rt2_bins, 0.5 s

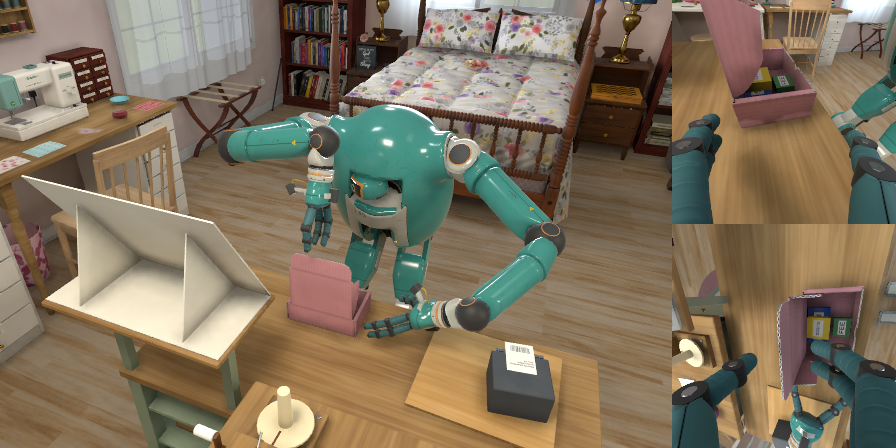R 529 -22 247, 34 3 -94, -94 -3 -34, 56, tips 0 -37 145, 12 36 146, -12 36 146. L 492 161 59, -22 -85 -48, -97 25 -1, 126, tips 0 75 146, 12 -74 147, -12 -74 146. Base. Camera 1393 394 884, -79 -33 -52, -39 92 1

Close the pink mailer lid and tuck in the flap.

0 128 128 128 128 128 128 142 128 128 128 128 128 128 128 128 128 127 116 119 129 130 182 0 128 128 128 128 128 128 128 128 128 128 128 128
